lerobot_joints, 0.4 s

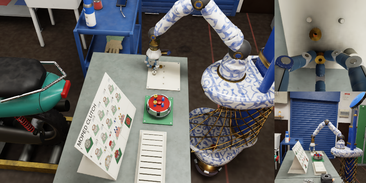R joints 29 40 2 106 -2 35 -74, 462 -218 25, 0 0 -100, 68 73 0, 17, tips 0 -17 147, 14 8 147, -14 8 147. Torso joints 506. Base. Camera 735 972 1212, -9 -64 -76, -99 15 -1
{"j1.pos": 29.4, "j2.pos": 39.8, "j3.pos": 1.5, "j4.pos": 105.5, "j5.pos": -2.2, "j6.pos": 34.7, "j7.pos": -73.7, "grip.pos": 12, "thumb_x.pos": 0.0, "thumb_y.pos": -16.9, "thumb_z.pos": 147.3, "index_x.pos": 14.3, "index_y.pos": 8.0, "index_z.pos": 147.2, "middle_x.pos": -14.0, "middle_y.pos": 8.3, "middle_z.pos": 147.1, "t1.pos": 506.0, "forward.pos": 0.0, "left.pos": 0.0, "turn_left.pos": 0.0}

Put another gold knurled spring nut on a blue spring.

{"j1.pos": 29.2, "j2.pos": 38.7, "j3.pos": 1.5, "j4.pos": 105.9, "j5.pos": -2.1, "j6.pos": 35.4, "j7.pos": -73.4, "grip.pos": 0, "thumb_x.pos": 0.0, "thumb_y.pos": -7.3, "thumb_z.pos": 141.7, "index_x.pos": -0.2, "index_y.pos": -0.3, "index_z.pos": 138.7, "middle_x.pos": 0.4, "middle_y.pos": -0.1, "middle_z.pos": 138.5, "t1.pos": 506.1, "forward.pos": 0.1, "left.pos": 0.0, "turn_left.pos": 0.0}
